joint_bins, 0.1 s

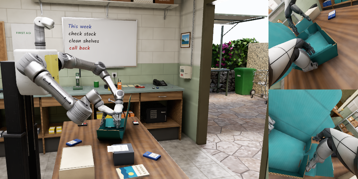R joints 48 22 -85 116 12 -106 110, 491 21 113, 1 0 -100, 98 -22 1, 104, tips 9 -10 133, 24 108 136, 7 112 136, -11 113 131. L joints 57 64 -101 87 -39 32 81, 513 251 51, -1 0 -100, -1 100 0, 41, tips 16 -32 133, 25 -88 135, 7 -90 135, -12 -88 131. Torso joints 866. Base. Camera 689 -1428 619, -2 98 -17, 100 2 0

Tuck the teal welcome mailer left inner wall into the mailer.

128 128 128 128 128 128 128 254 128 128 128 128 128 128 128 128 128 128 128 128 128 128 128 128 128 128 128 96 128 128 128 128 128 128 128 128 128 128 128 128 128 128 128 128
